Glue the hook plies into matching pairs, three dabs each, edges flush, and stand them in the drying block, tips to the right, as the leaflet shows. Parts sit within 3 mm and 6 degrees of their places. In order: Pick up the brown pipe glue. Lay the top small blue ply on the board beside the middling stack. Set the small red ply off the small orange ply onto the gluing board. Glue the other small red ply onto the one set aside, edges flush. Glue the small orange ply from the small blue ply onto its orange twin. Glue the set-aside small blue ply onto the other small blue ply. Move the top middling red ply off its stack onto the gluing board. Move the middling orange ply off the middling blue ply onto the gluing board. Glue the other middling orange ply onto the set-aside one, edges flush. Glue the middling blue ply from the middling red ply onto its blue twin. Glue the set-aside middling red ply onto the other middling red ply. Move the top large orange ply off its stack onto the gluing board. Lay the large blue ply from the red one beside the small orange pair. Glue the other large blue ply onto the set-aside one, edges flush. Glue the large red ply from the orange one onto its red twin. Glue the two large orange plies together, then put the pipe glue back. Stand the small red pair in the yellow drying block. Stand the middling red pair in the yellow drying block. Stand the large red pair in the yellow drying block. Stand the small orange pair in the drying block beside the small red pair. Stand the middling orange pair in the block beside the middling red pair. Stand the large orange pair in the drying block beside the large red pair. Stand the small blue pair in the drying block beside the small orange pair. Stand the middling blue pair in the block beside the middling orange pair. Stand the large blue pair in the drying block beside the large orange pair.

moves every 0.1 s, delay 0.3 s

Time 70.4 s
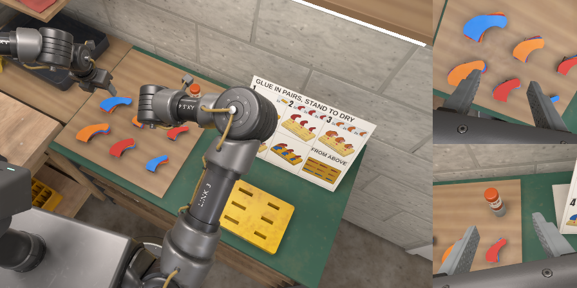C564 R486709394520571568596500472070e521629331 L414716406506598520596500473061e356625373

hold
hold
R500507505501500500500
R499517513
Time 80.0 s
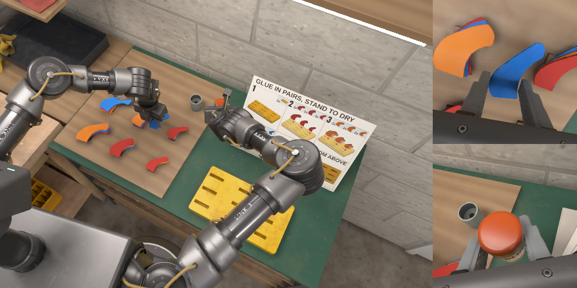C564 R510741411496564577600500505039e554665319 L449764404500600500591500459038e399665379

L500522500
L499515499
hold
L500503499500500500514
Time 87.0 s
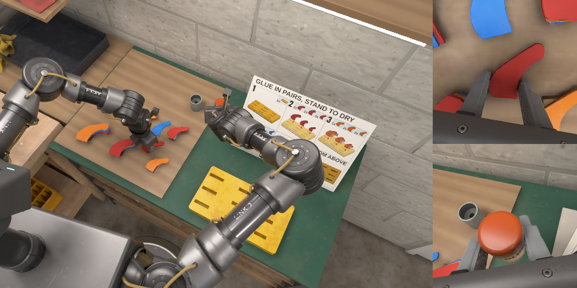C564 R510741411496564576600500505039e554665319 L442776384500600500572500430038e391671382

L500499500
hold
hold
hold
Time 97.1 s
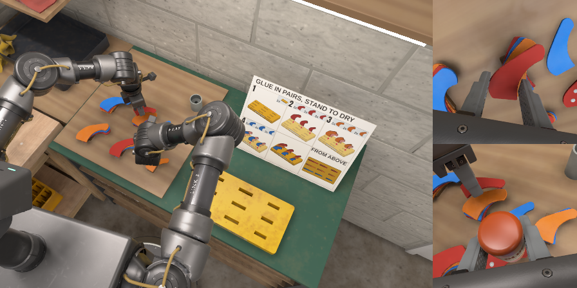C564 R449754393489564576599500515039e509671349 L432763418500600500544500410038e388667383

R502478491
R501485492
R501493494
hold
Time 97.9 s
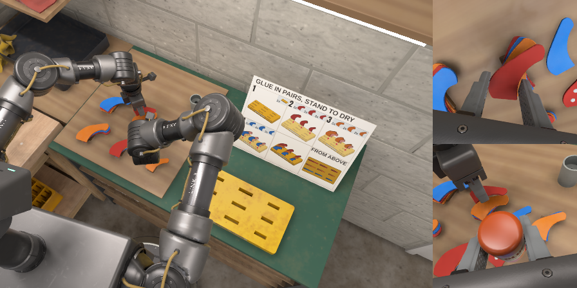C564 R450744389489564576599500515039e508661348 L433763418500600500544500410038e388667383

hold
R500500499
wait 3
R505499497500498500500e509496497
R512499493500496500500e524498492 L500500499
R523498487500492500500 L502500494500498500500
R532498482499489500500 L504501486500496500500
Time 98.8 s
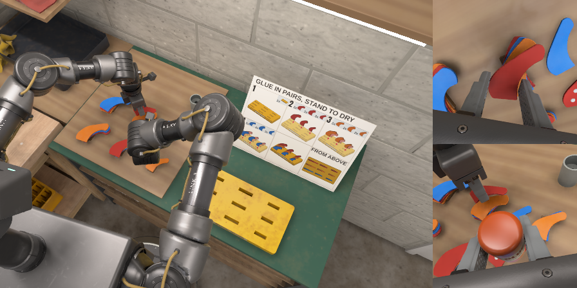C564 R450744389489564576599500515039e509661348 L432763418500600500544500410038e388667383

R542497478500486501500 L507501475500493500500
R546496474500484501500 L510502464500490500500
R547495473501483501500 L512503454500487500500
R544494475501483501500 L512503449500485500500
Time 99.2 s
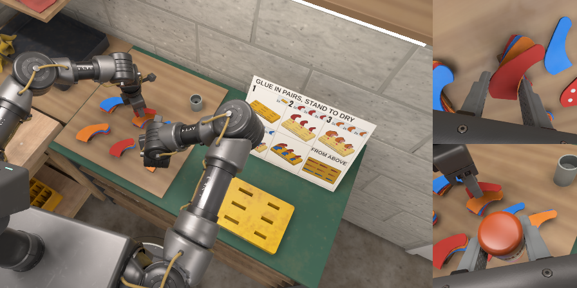C564 R460744384481565574597499526039e534665337 L433764415500600500547500412038e386666384

R537495479501486501500e549512434 L511503452500486500500
R530496483501489500500e533504449 L509504457499487500500
R520497488500492500500 L507508467499490500500
R513499493500495500500 L505513477499493500500
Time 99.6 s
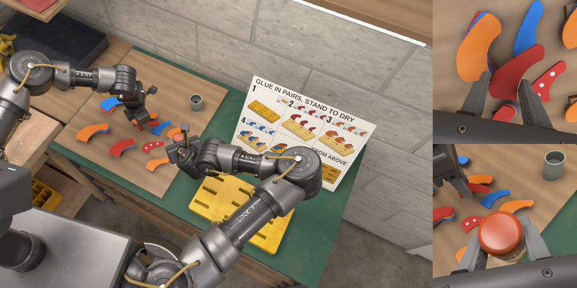C564 R478742375465565568589500546039e563674309 L438765397500600501562501422038e385667384

R506500497 L503519487500496500500
R502500499500499500500 L501522493
L500519498
L500513500
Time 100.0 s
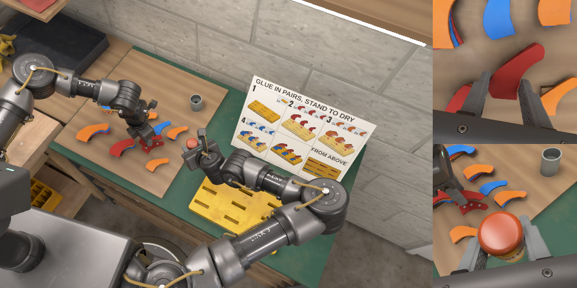C564 R486741370458564564584500554039e569675298 L441769385500600500571500430038e388671384

hold
L500502500500500500514
hold
hold
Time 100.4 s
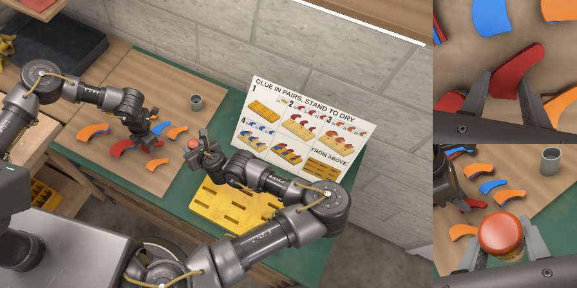C564 R486741370458564564584500555039e569675298 L442776384500600500572500431038e389676383

hold
hold
hold
L499492500
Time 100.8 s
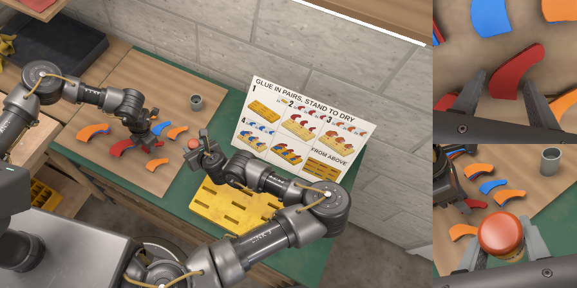C564 R486741370458564564584500555039e569675298 L442776384500600500572500431052e389676383

L500483500
L502474501500499500500
L506470503
L515475508500497500500
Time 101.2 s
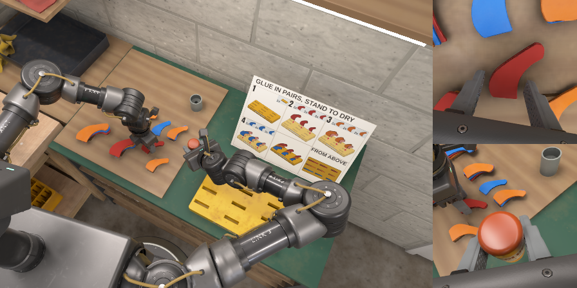C564 R486741370458564564584500555039e569675298 L441773384500600500572500431052e388674384

L525483514500495500500
R501500500 L535491519500493500500
L541495523500492500500
L539497521500492500500
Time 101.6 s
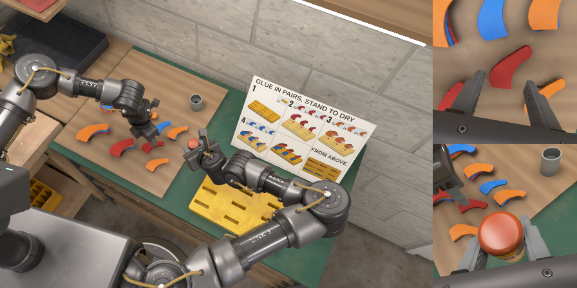C564 R486741370458564564584500555039e569675298 L447763387500600500575500434052e392668382

L532497517501493500500
L522497513501495500500
L514498509
L507499505
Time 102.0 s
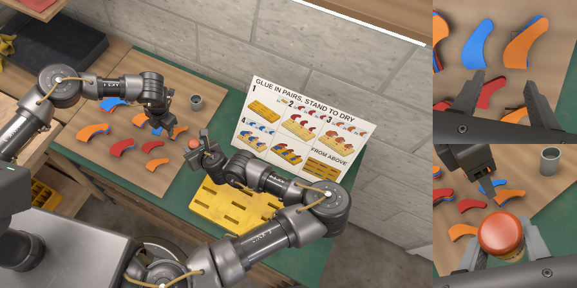C564 R486741370458564564584500555039e569675298 L462762396500600500581500442052e408670374

hold
hold
hold
L499509500
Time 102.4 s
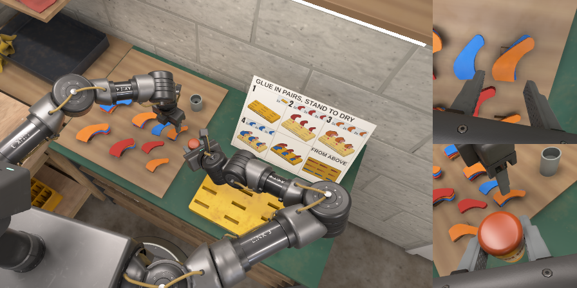C564 R486741370458564564584500555039e569675298 L465761398500600500583500444052e414672370

L499518500
L499525499
L499526500
L499521500
L500514500
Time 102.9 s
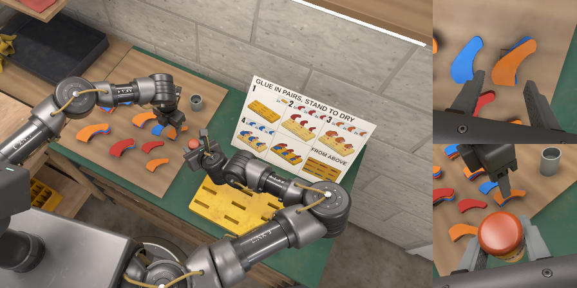C564 R486741370458564564584500555039e569675298 L465767398500600500583500444052e414676370

L500507500
hold
hold
L499499500500500499481
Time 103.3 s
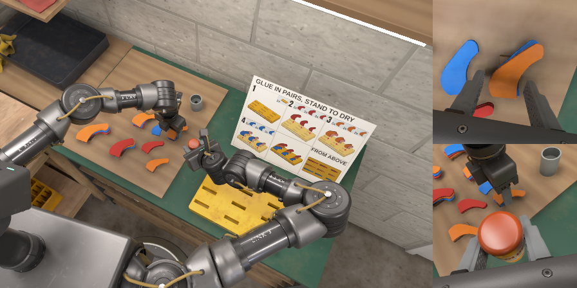C564 R486741370458564564584500555039e569675298 L465773398500600500583500444052e416681369

hold
hold
hold
hold
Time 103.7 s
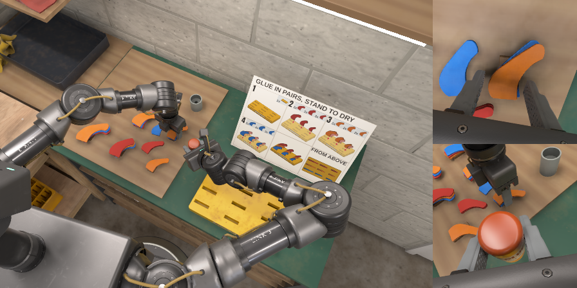C564 R486741370458564564584500555039e569675298 L465773398500600500583500444049e414680370

hold
L500500500500500500493
L500500500500500500504
hold
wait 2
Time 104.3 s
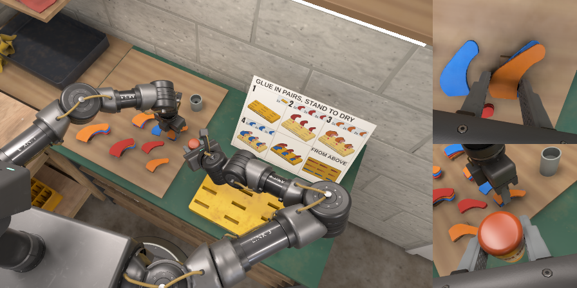C564 R486741370458564564584500555039e569675298 L465773398500600500583500444038e415681370

hold
R493500499500499500500 L500492500
R484500499500497500500 L499483500
R470500498500495500500 L493476500
R459500497500493500500 L485476498500501500500
R449500497500492500500e476499541 L471483498500503500500
R445500497500491500500e470497544 L459491498499504500500e456482525
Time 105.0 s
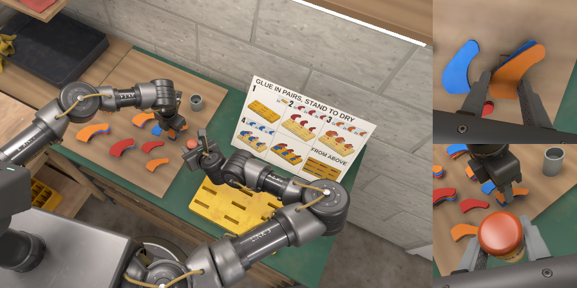C564 R482742370456564563582500557039e567675303 L465769398500600500583500444038e413676371

R445500497500491500500 L449498497499505500500
R447500496500491500500 L446499496499505500500
R454500496500492500500 L450500496500505500500
R462500496500493500500 L458499497500505501500
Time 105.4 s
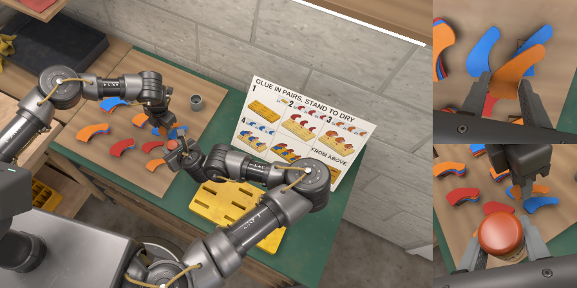C564 R463742369450564558575500566039e556675319 L453764398500600501580500441038e396669380

R474499498500495500500 L470500497
R483500498500497500500 L481500498499502501500
R493499499 L491500499
R498500499
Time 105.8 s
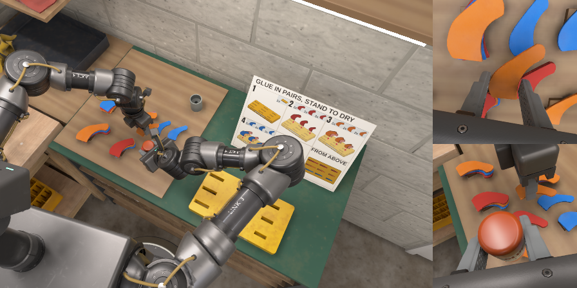C564 R445742367444564552568500573039e545676330 L434764396500600501576500435038e379667386

hold
hold
hold
hold
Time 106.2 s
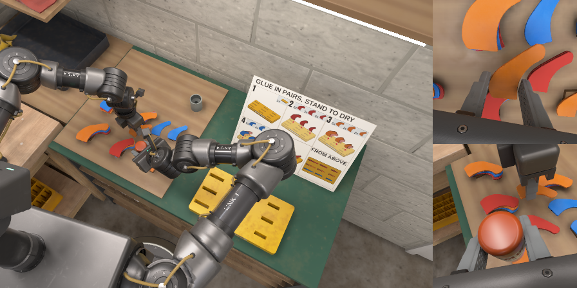C564 R442742367443564551567500574039e543676331 L431764396500600500575500434038e377667386

hold
R501500500
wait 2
R500499500
hold
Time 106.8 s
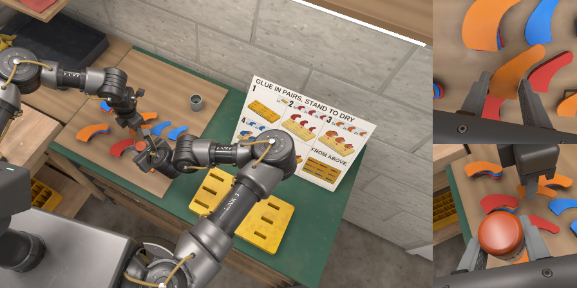C564 R442742367443564551567500574039e543676331 L431764396500600500575500434038e377667386

R499506500e499504501
R499518500e500517500
R500526500e501526498
R500527499
R501521499
R500510499
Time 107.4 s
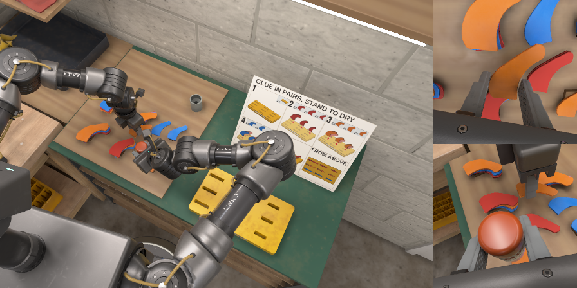C564 R442747367443565551567500574039e543681331 L431764396500600500575500434038e377667386

R500498500
R501488501
R505487505
R510493510
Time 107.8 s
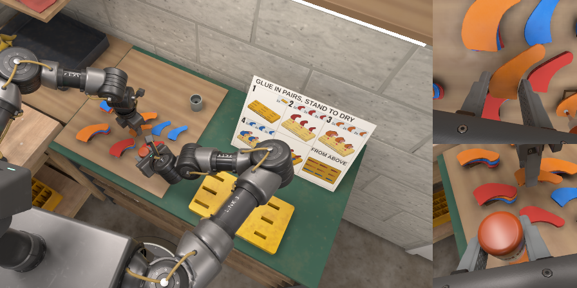C564 R442753367443564551567500574039e544687330 L431764396500600500575500434038e377667386

R511502510
R508510507
R503511502
R500507500
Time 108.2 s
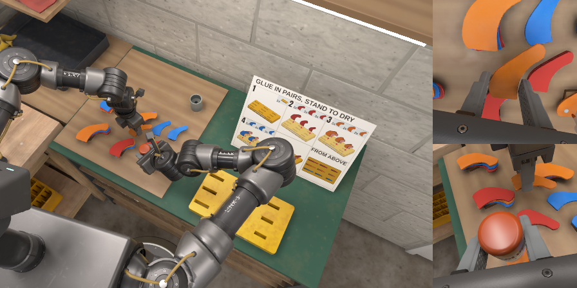C564 R445750369443564551567500574039e545683329 L431764396500600500575500434038e377667386

R500497500
R502488500
R508486502
R517492504
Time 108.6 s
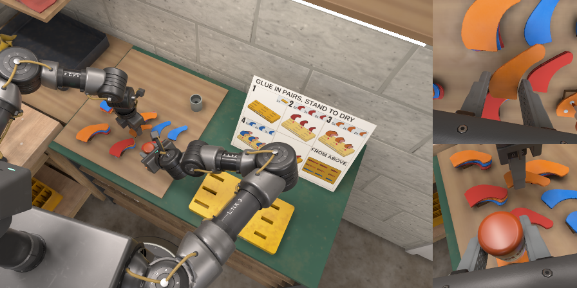C564 R446753371443564551567500574039e546686328 L431764396500600500575500434038e377667386

R519502505e513497488
R513511503
R504512501
R500508500
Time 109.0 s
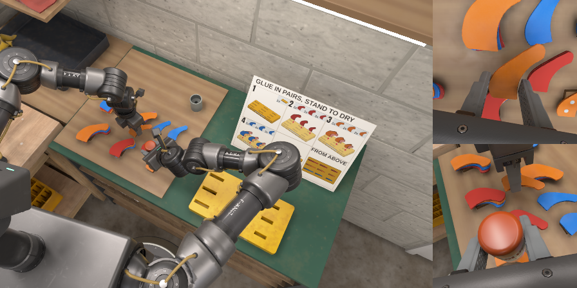C564 R450750372443564551567500574039e550683325 L431764396500600500575500434038e377667386

R500498500
R500490499
R501481497
R502475494
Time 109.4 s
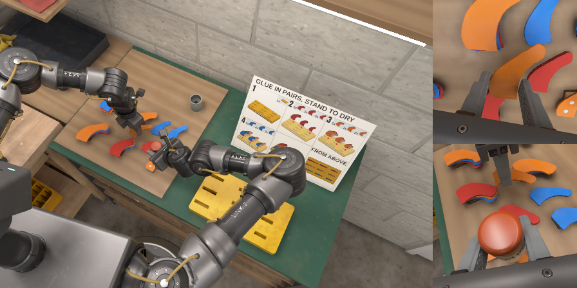C564 R452753373443564551567500574039e550685324 L431764396500600500575500434038e377667386

R503475493
R503482492
R503490493
hold
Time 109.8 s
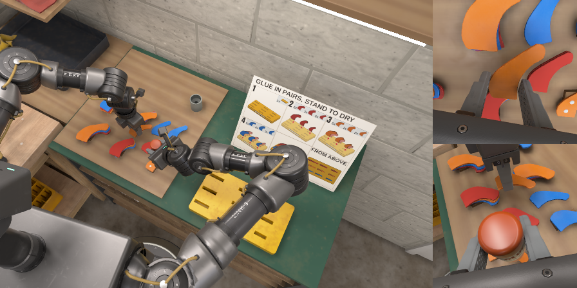C564 R453746371443564551567500574039e552678323 L431764396500600500575500434038e377667386

hold
hold
R507499500
R517499499e513498486 L500500498
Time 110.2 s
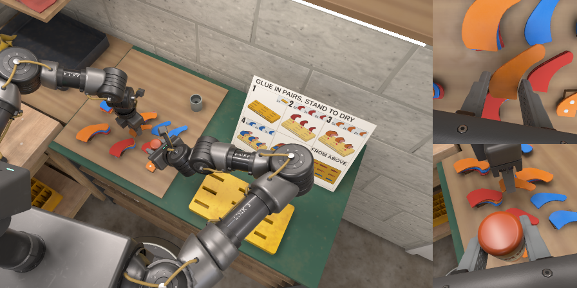C564 R454742369443564551567500574039e553676322 L431764396500600500575500434038e377667386

R531499498e521496474 L504500492
R542499497 L509501484
R550498497 L516502471
R552498497 L522502460
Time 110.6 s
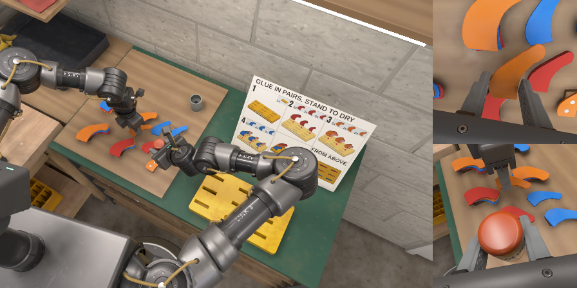C564 R460742369443564551567500574039e557675317 L431764395500600500575500434038e377667386

R547499497 L526503453
R540499497e516497466 L526504452
R528499499e511495476 L522506457
R518499500e505496487 L518508464
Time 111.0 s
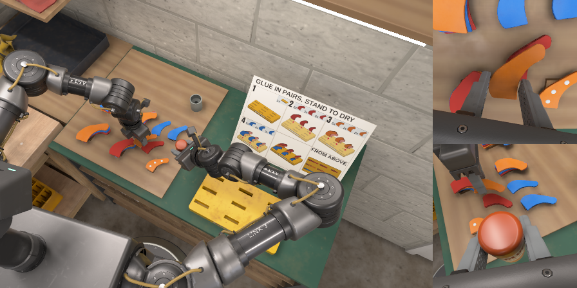C564 R480742368443564551567500574039e568675299 L439765381500600500575500434038e385669384

R508500500 L512514476
R503500500 L507519487500500499500
L503519495
L500513499
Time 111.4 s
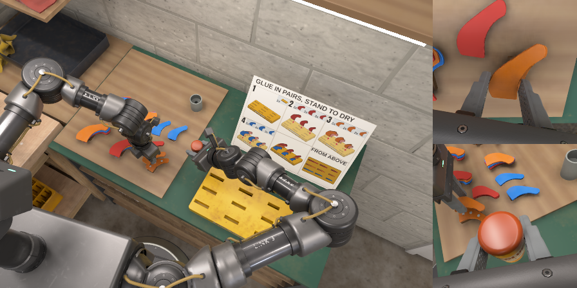C564 R488741368443564551567500574039e571674293 L447768366500600500575500434038e395672381

L500506500
L500502499500500500514
hold
hold
